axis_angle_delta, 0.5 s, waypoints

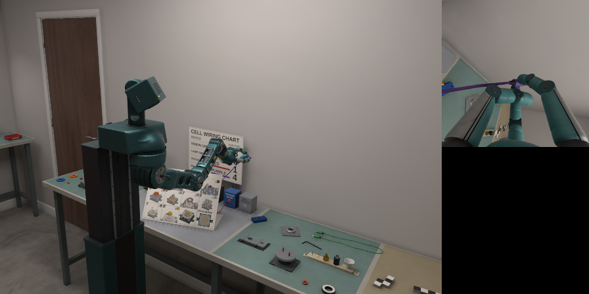R 94 753 1211, 50 83 -25, 62 -14 77, 16, tips 0 22 125, 12 7 155, -11 7 155. Base. Camera 930 -904 1805, -50 82 -28, 85 52 3

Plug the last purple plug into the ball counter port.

position: 0.1 0.0 0.0; rotation: -0.42 0.90 0.10 0.1; gripper: 0.1; thumb: 0.0 -0.1 0.0; index: -1.9 -1.1 -1.1; middle: 1.8 -1.1 -1.1
base: 14.0 1.4 11.5
